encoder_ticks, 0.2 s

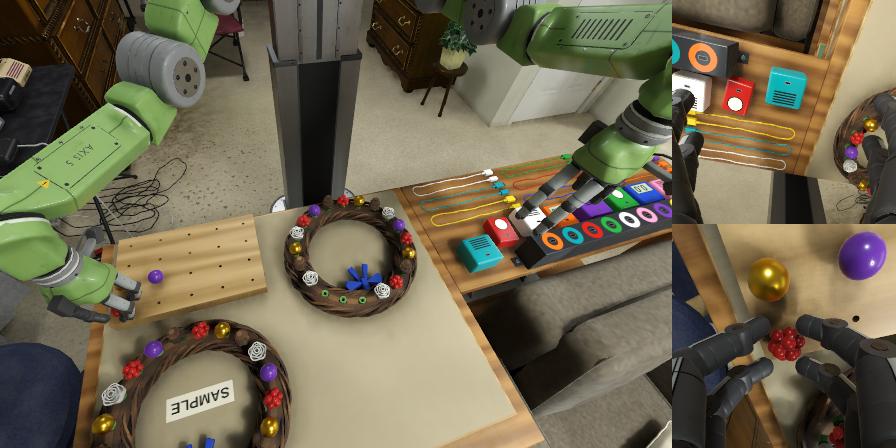R joints 38 46 -1 44 146 107 31, 531 -550 65, 0 0 -100, 22 97 0, 18, tips 18 -17 146, 18 17 147, -18 17 147, -18 -17 147. L joints 3 32 48 30 124 142 -138, 644 226 257, 0 1 -100, 19 -98 -1, 126, tips 18 74 147, 18 -74 147, -18 -74 147, -18 74 147. Torso joints 807. Base. Camera 833 -258 627, -54 22 -81, 30 95 6
2483,2573,2033,2544,3711,3266,2397,18,18,-17,146,18,17,147,-18,17,147,-18,-17,147,2081,2416,2596,2385,3462,3664,483,126,18,74,147,18,-74,147,-18,-74,147,-18,74,147,807,0,0,2048

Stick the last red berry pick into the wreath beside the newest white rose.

2484,2573,2030,2542,3715,3257,2400,9,18,-12,146,18,12,147,-18,12,147,-18,-12,147,2081,2416,2597,2385,3461,3665,483,126,18,74,147,18,-74,147,-18,-74,147,-18,74,147,807,0,0,2048
